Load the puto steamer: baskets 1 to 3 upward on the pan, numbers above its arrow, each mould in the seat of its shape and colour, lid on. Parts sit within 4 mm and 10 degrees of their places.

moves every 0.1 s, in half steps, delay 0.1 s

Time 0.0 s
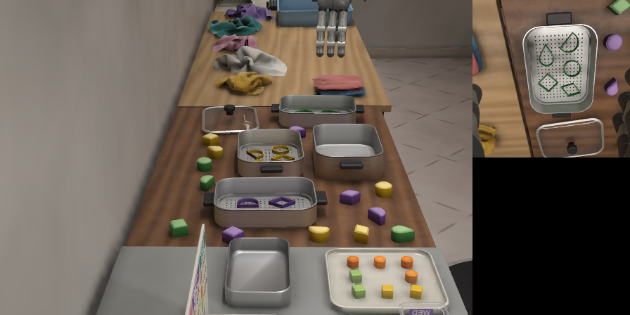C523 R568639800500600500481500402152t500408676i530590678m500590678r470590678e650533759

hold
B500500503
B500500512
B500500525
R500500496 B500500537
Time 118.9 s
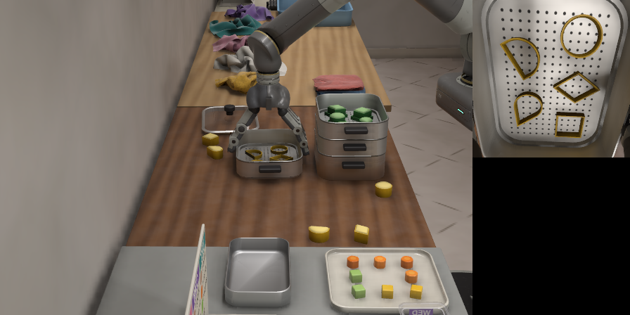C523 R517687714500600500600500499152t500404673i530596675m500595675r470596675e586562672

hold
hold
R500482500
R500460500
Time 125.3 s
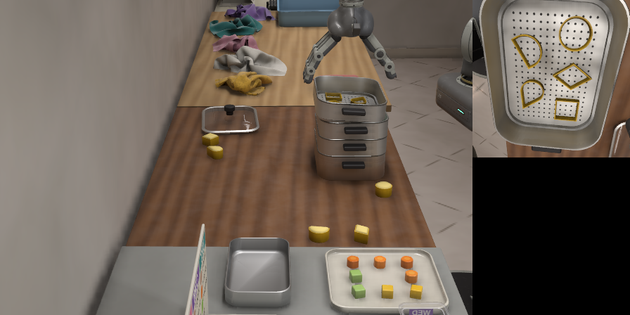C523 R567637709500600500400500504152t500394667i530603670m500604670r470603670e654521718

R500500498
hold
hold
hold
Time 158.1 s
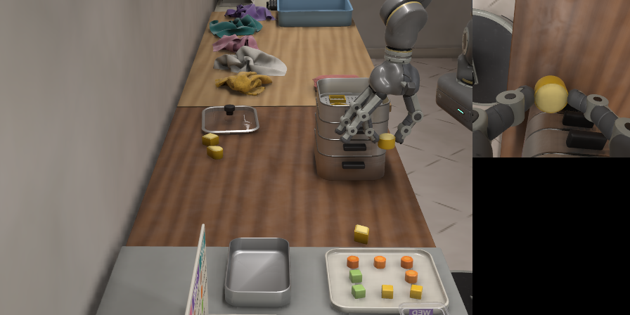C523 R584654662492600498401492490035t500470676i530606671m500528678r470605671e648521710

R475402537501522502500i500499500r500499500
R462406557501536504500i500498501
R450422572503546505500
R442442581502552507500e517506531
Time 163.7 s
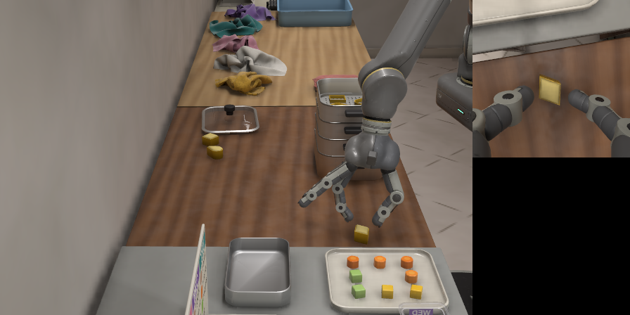C523 R563685606487597480404492525038t500468676i530625657m500530678r470624657e625544656

R500530500t500502500i500500501m500498500r500500499
R500522500t500509500m500491500r500501499
R500514500t500502500i500499501m500498500r500501500
Rt500502500i500500499m500499500r500501500
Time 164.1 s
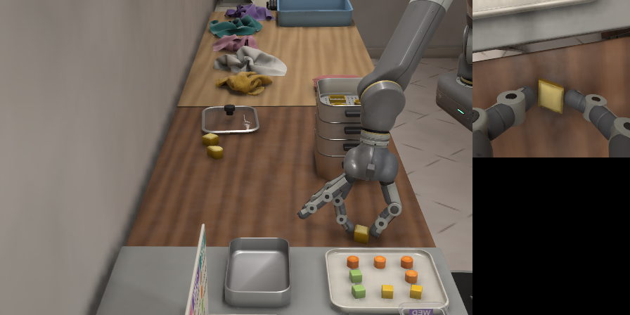C523 R562691606487597480404492525028t500473676i530623659m500524678r470625657e622546655

Rt500501500i500501499m500498500r500499501
Rt500504499i500499501m500494499r500496503
Ri500497503r500493506
R500496500t500504499i500495504m500494498r500494504
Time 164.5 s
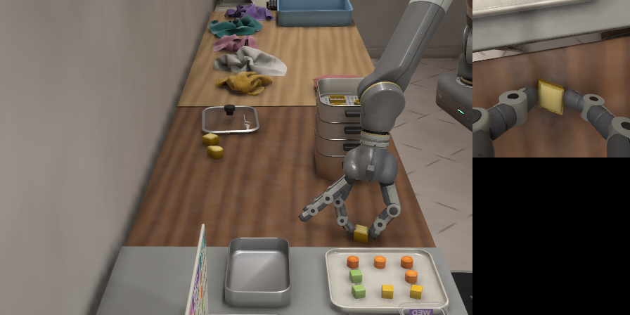C523 R562691606487597480404492525026t500474676i530620661m500523678r470618663e622546655

R501480502500502500500i500494504r500497502
R501458504500504502500i500495503r500499501
R500428516500510502500i500494504m500495499
R501406531500516500500i500492505
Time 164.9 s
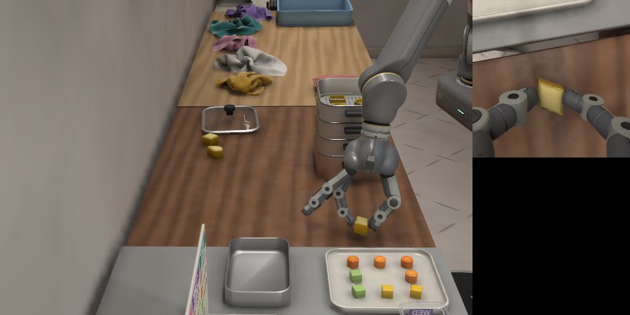C523 R562681608486597480405492529026t500474676i530613666m500523677r470612667e628541658

R501400548500526500500i500492505r500501499
R501406564502536500500
R500414576502542500500e566460553
R500422586504548501500i500498501r500498501e559466555
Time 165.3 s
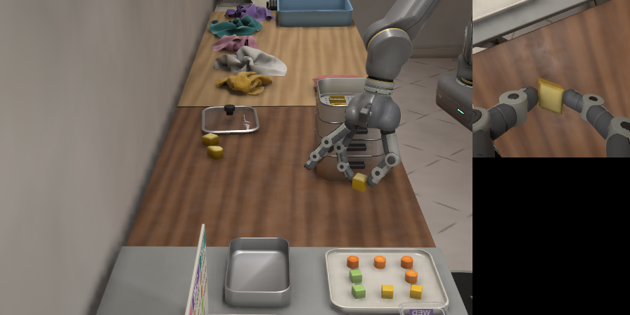C523 R562660622480597484415491552026t500474676i530606671m500523678r470613667e642531671

R500432593504552501500
R498440596504556501500r500496502
R498448596504556501500r500496502
R498456594506552501500r500495503
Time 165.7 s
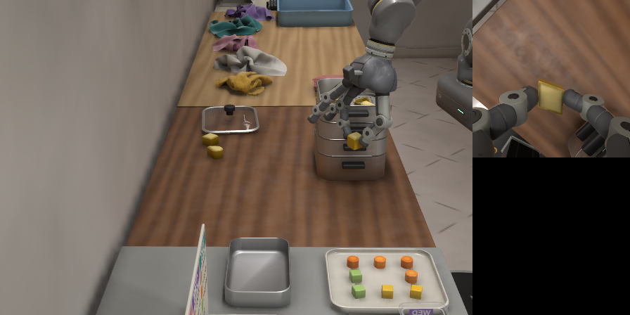C523 R562645645475597496448490585026t500474676i530604671m500523678r470608669e650524687

R498464594506552501500e493484589
R498468594506554501500
R497470600506556501500e471496610
R497472608504560499500
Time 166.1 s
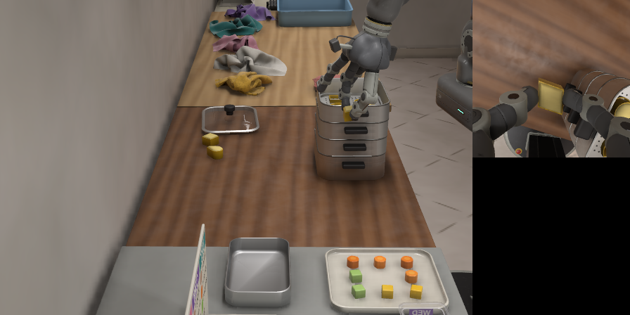C523 R562639664475597507481488597026t500474676i530604671m500523678r470605671e646522711

R498476613504564499500
R499484615506566499500
R497494615506566499500e507500522
R495504614506566499500e504498501
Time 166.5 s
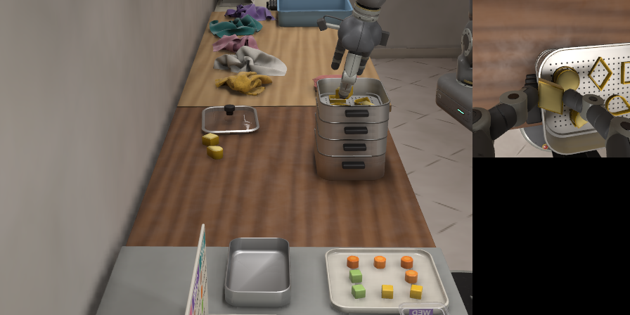C523 R562636693484596521535486592026t500474676i530604671m500523678r470605671e646522724

R496518604506558499500e503496470
R498536578504544499500e500494432
R498544553504530499500e495496400
R498538526502514499500e496500398
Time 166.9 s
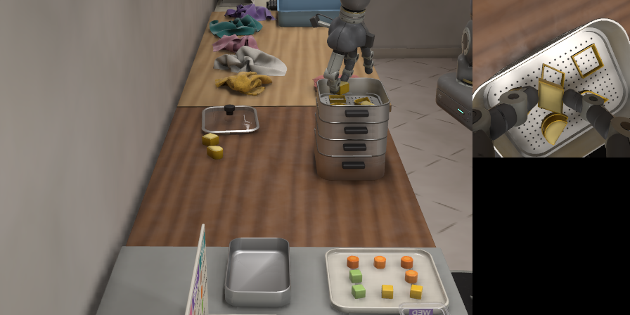C523 R561644708493596527561483578026t500474676i530604671m500523678r470605671e646522711

R499526506502504500500e498504423
R501516504e497502462
Re501500494
hold
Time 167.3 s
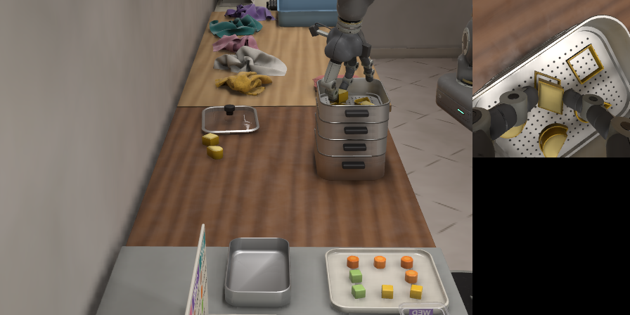C523 R561647709493596528562483577026t500474676i530604671m500523678r470605671e645522701

hold
R498508500
R498516501498498500500t500503500i500502499m500496499r500501499
R500518500t500502500i500504498m500497499r500503498
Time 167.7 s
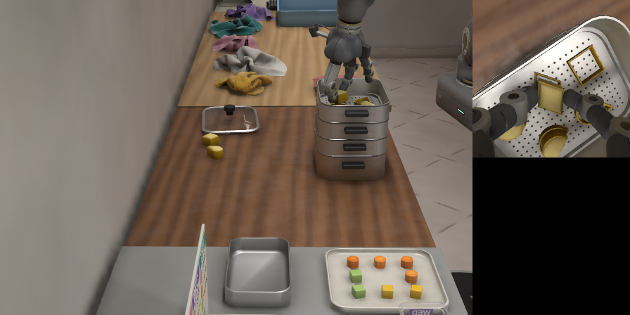C523 R561648709493596527561483577026t500474676i530605671m500523678r470605671e645523698

R500516500i500505497r500504497
R502514500i500505497r500505497
R500510500t500501499i500503498m500498499r500503498
R500506502t500501500i500499501m500499500r500499501
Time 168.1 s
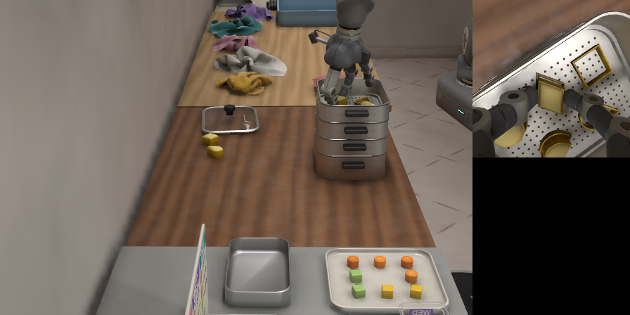C523 R561652709493596527561483578026t500474676i530610668m500523678r470610668e643523693

Rt500499500i500497502m500501500r500497502
Rt500498500m500502500
Rt500497500m500502500
hold
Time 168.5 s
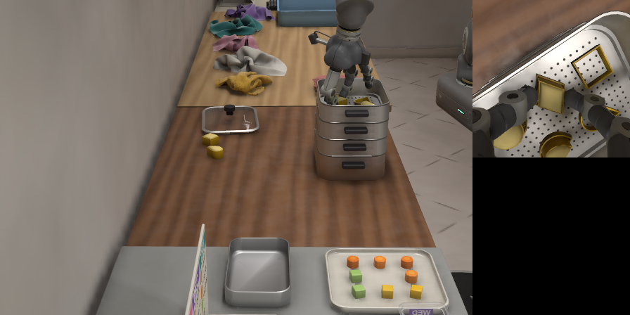C523 R561652709493596527561483578030t500472676i530607670m500525678r470607670e643524693

Rt500499500
R500498500i500505497m500501500r500504497
R500482500i500511493r500511493
R495460503500498500500i500513491r500513491
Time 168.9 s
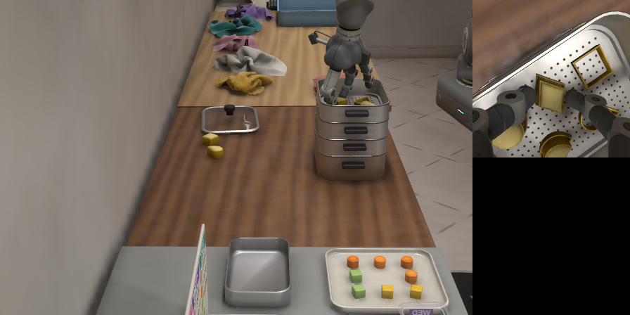C523 R561650709493596527561483578032t500471676i530613667m500526678r470612667e644523695

R481438512498490500500i500510492r500511492
R463428518497482497500t500497500i500506495m500504500r500506495
R456448522497478497500t500495500i500504496m500506500
R454476522499476498500i500504496m500505500r500504497
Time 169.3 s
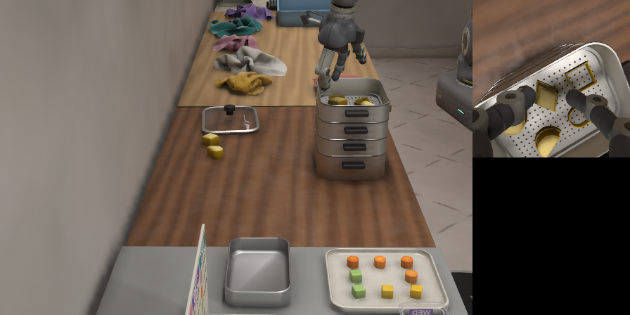C523 R554637712491597523551485585038t500469676i530622660m500529678r470623659e646522709

R449488523499476498500
R447494524499476498500i500503497e464516417
R444504528499474498500r500501499e451520429
R444514528499472498500e439526438
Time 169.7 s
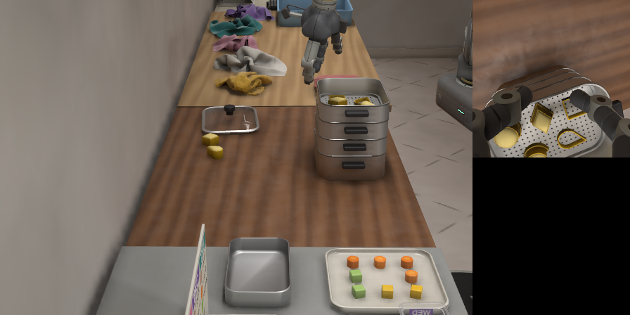C523 R542636718489597520533484593043t500466676i530620661m500532678r470624658e638525690

R442520527497470497500i500503497e434528451
R435526532497466495500r500502498e420536458
R425534538497462495500i500503497e405548461
R419542538497460495500i500503497e400556472
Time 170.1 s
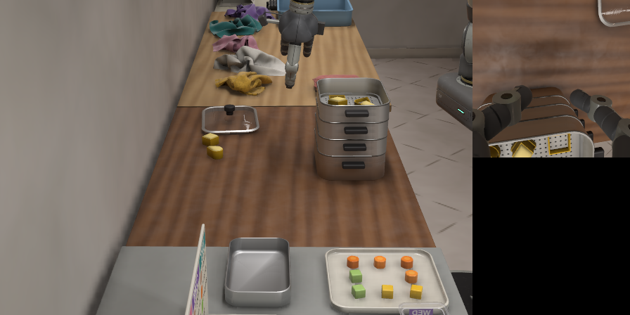C523 R528642724489598515507486599043t500466676i530619662m500532678r470623659e619534679

R419546538499460498500i500503497e403552499
R421548537499462498500i500503497
R419554538499460496500i500503497
R416560540501458496500i500504496
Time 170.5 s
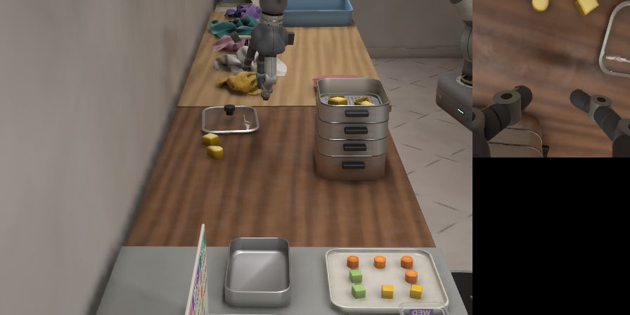C523 R510654733490599511476487596043t500466676i530616664m500532678r470623659e597546683

R415564539501458496500
R417564538501458496500i500506495
R417566538501458496500
R419566536501460496500
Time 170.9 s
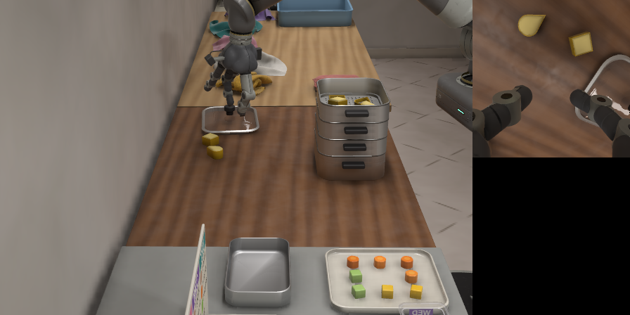C523 R491669742492599508446489584043t500466676i530617664m500532678r470623659e578562695

R429562532502466499500i500505496
R440556527502472500500i500505496
R459540517502480500500i500505496
R477522509501488502500i500504496
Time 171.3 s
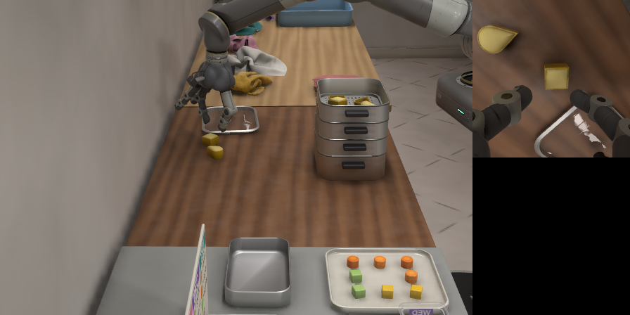C523 R478682748493600507429490570043t500466676i530622660m500532678r470623659e567578705

R492508500
hold
R498498500
hold
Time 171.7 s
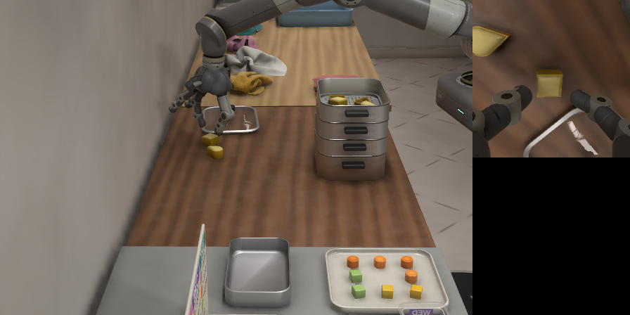C523 R477683748492599507428489568043t500466676i530624657m500532678r470623659e567579706

R500498500
hold
hold
R500508500
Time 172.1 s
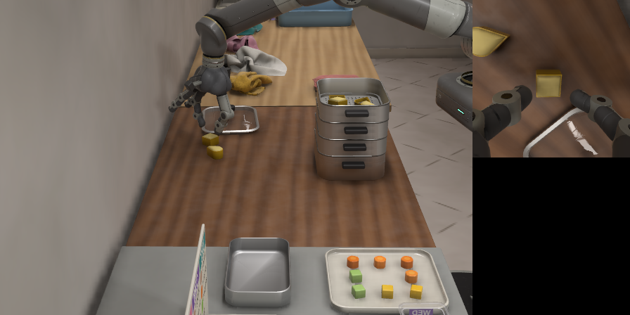C523 R477683748492599507428489568043t500466676i530624657m500532678r470623659e567578706

R502520500500498498500t500502500m500499500r500502498
R502528500t500503499i500499501m500496499r500501499
R500532500t500505499i500494505m500493499r500498502
R500528500t500505500i500501500m500495500r500503498
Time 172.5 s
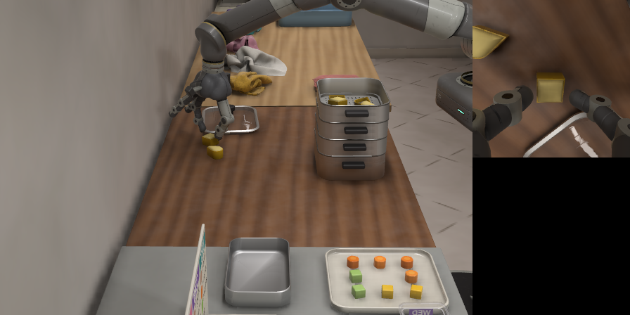C523 R477689748493599507427489568035t500469676i530622659m500527677r470621660e565582706

R500518502t500504500m500496500
R500508500t500504500m500496500
Rt500501500m500499500
Rt500503499i500497503m500495499r500497502
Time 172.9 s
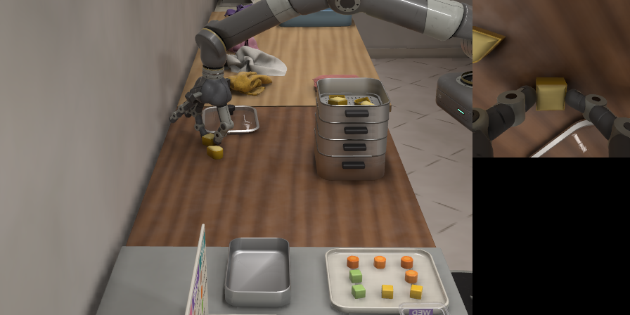C523 R477691748492599508427489568031t500472676i530625657m500526678r470624657e565583706

Ri500493506m500494498r500493506
Rt500504499m500493498r500492506
R509492498502498500500i500493506r500493506
R522478495502496500500i500493506r500492506
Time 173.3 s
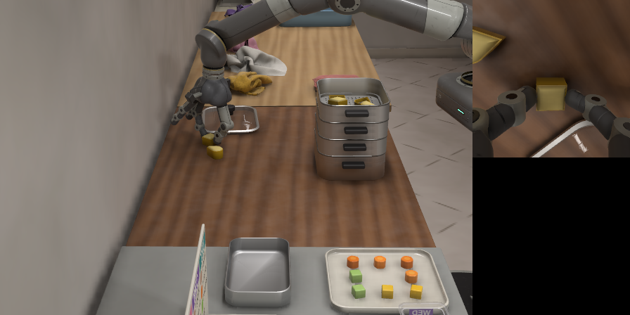C523 R477690748492599508427489567030t500472676i530618663m500525678r470616663e565582705

R542454489501490502500r500492505
R563432484501486502500i500498501r500492505e551408469
R577420479501482502500r500493504
R581420478501482502500i500499501
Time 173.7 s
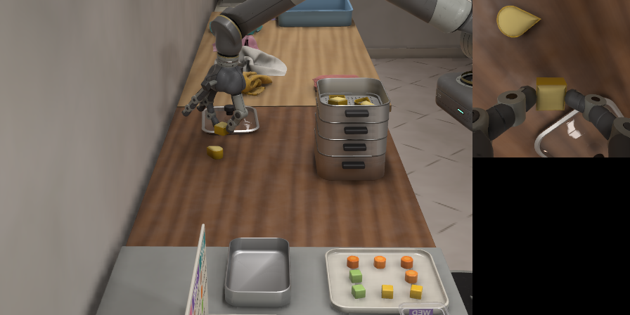C523 R492675744488599508419486557030t500472676i530613666m500525678r470606670e576563700

R585420481502482500500i500495503
R587420480502480500500i500496503
R588422478502480500500i500499500
R587422480502480500500i500499500
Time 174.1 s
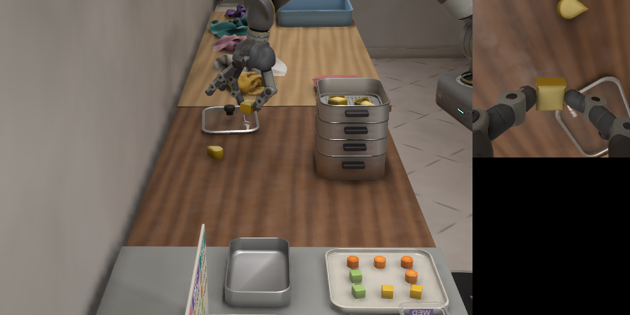C523 R509659740485599508413483546030t500472676i530609669m500525678r470605671e597541698

R587426480502480500500
R590428478502480500500i500496502
R589432480502480500500
R587440480502480500500
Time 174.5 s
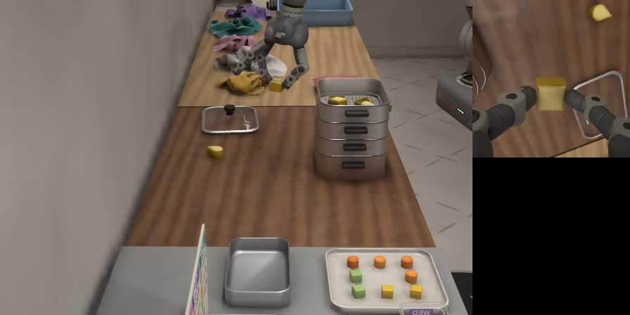C523 R531642734480598506407479529030t500472676i530606671m500525678r470605671e623527702

R585448481502482500500
R583454481500482502500
R583462481500482502500
R589480480502480500500
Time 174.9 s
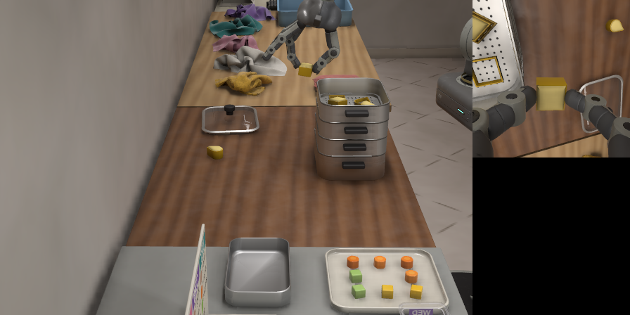C523 R548634730477597504404476517030t500472676i530605671m500525678r470605671e651521716

R591502479502478500500
R572534484500484500500
R546560490500490500500
R520560494
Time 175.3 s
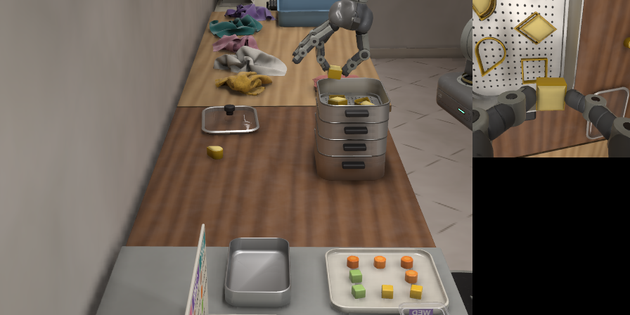C523 R563640727475597502403475504030t500472676i530605671m500525678r470605671e665522724

R509542498
R504522501
hold
hold
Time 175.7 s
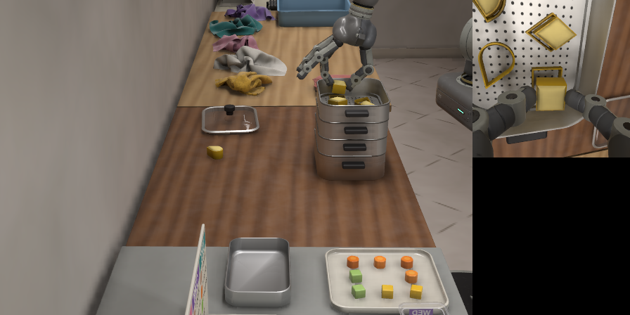C523 R564646726475597501403475504030t500472676i530605671m500525678r470605671e662522722

hold
R498508500
R497518497t500503499i500501500m500496499r500501500
R499520498i500502499r500503498
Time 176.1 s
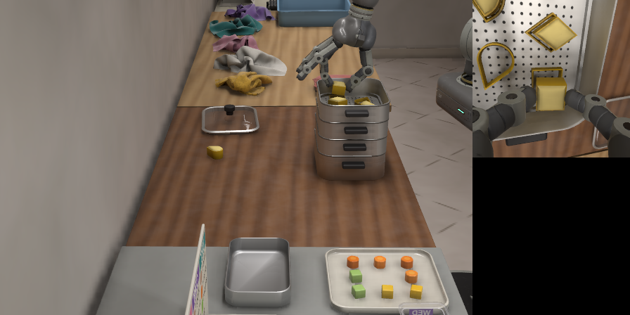C523 R564648726475597501403475504030t500472676i530606671m500525678r470605671e660521721

R500516500t500502500i500504498m500497500r500505497
R502512500i500505497r500505497
R500508500t500501500i500503498m500498500
R500506500t500501500i500499501m500499500r500499501
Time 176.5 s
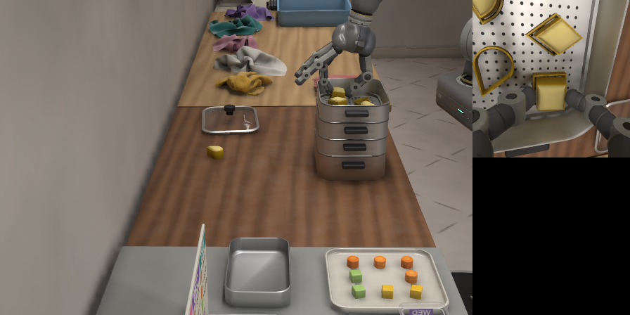C523 R564651726475597501403475504031t500471676i530610668m500526678r470610668e657521720

R500504500t500499500i500497502m500500499r500496502
Rt500498499i500497502m500502499
Rt500498500r500498501
Rm500501500
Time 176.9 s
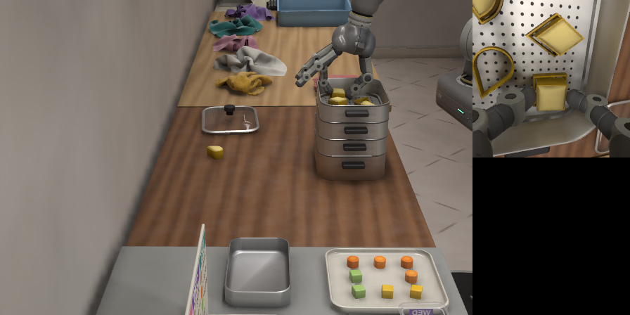C523 R564652726475597501403475504035t500470676i530608670m500528678r470606670e657521719

hold
R500496500i500508494m500501500r500509495
R498480500i500512491r500512492
R494458501500498500500t500497500i500513490m500503500r500513491
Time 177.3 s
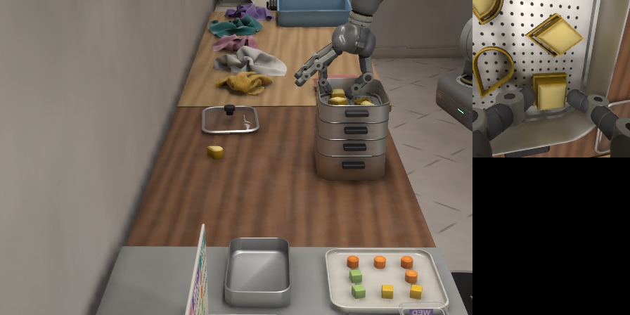C523 R564650726475597501403475504036t500470676i530614666m500529678r470614666e658521720

R477436501500494498500i500510493r500509493
R457426500501490496500t500497500i500506495r500506495
R424448498501484494500r500503497
R402482497503478495500i500502498
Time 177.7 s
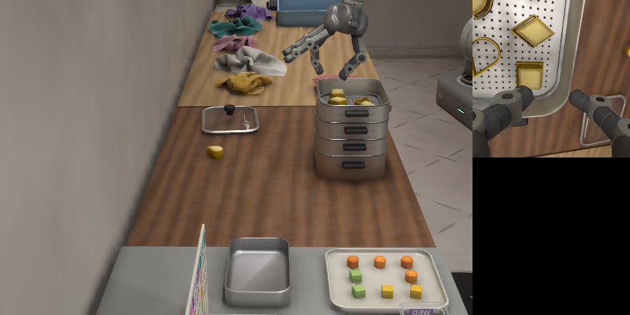C523 R551636726478598500403478494041t500466676i530624658m500531678r470622660e656521719

R396512496505478495500r500503497
R406528498505480497500r500503497e384518435
R409540501502480499500
R405552502502480499500
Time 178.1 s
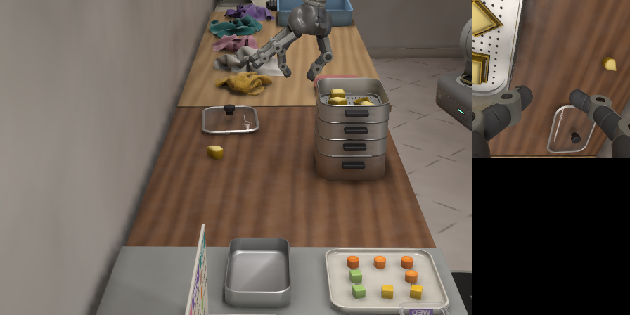C523 R533641725481598500404482480042t500466676i530624657m500531678r470620661e629525704

R400562499504478499500r500503497
R402568497504478499500
R405572500504480499500r500503497
R407574500504480499500r500503497
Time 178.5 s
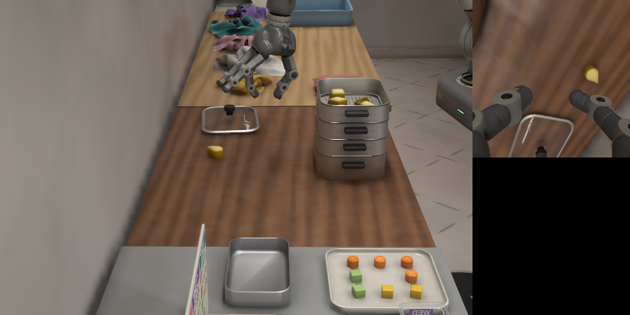C523 R511656725484599500408486463042t500466676i530624657m500531678r470619662e603537699

R408576498504480501500r500503497
R412578499504480501500r500506494
R418576499504482501500
R426574499504484501500
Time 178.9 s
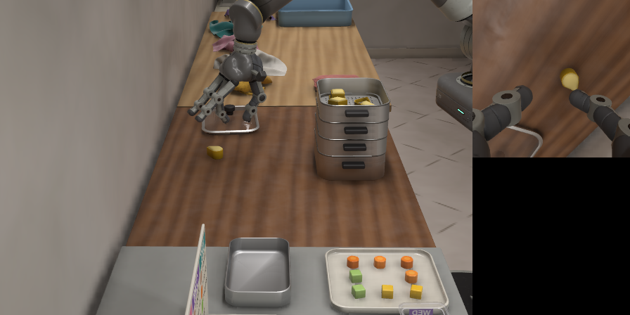C523 R491672724486599501414489449042t500466676i530624657m500531678r470618663e583554700

R442560501503488503500
R465542502503494503500
R484522500501496502500
hold
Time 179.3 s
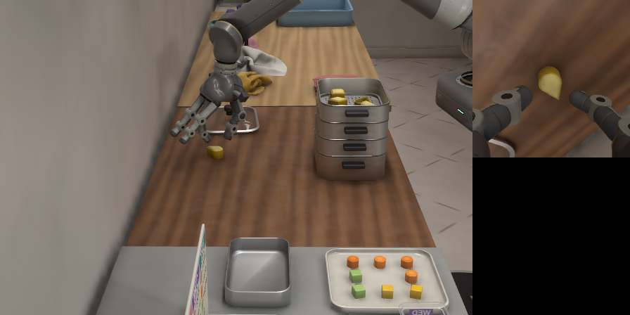C523 R482682724486599502418490444042t500466676i530624657m500531678r470619662e575565700

hold
R501500502
hold
hold
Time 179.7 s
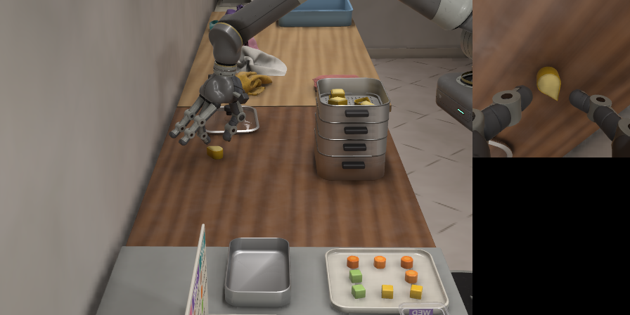C523 R482682724486599502418489443042t500466676i530624657m500531678r470619662e575565701

R500514500500502502500
R500528500
R500534502500502502500t500503499i500498502m500495499r500505496
R500530502t500503500i500501500m500497500r500506495
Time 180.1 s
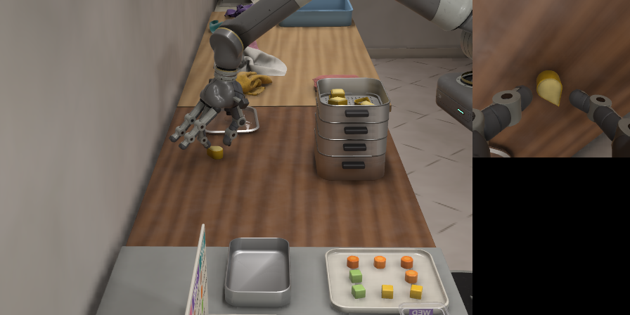C523 R482688724485599502418488445040t500467676i530624657m500530678r470619662e574567701

R500522500t500510500m500491500
R500514498t500503500i500499501m500497500r500502498
Rt500502500i500499500m500498500r500501499
Rt500501499i500499501m500498499
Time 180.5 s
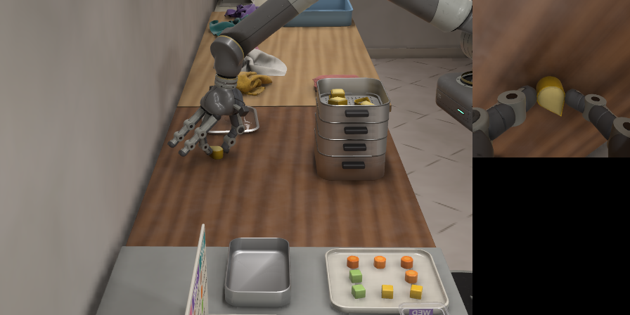C523 R482691724484599502418488445031t500471676i530623658m500526678r470623658e573568701

R500502500t500504499i500495504m500494498r500496503
Ri500493506r500493506
Ri500492506r500492506
Ri500492506m500495499r500492506
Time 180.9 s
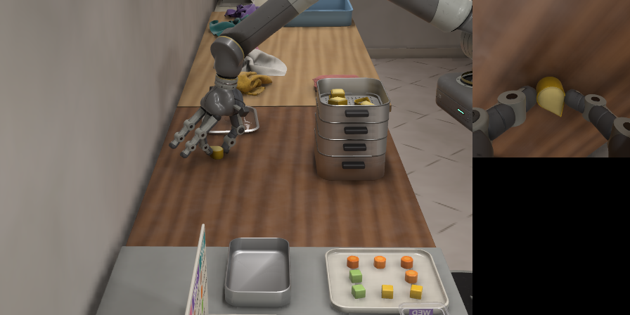C523 R482691724484599502418488445029t500472675i530617663m500525677r470618663e573568701

R502490500i500492506r500492506
R504472499500502500500i500492505r500492505
R521446497500510500500i500493505r500494504e527462480
R550424496500522500500
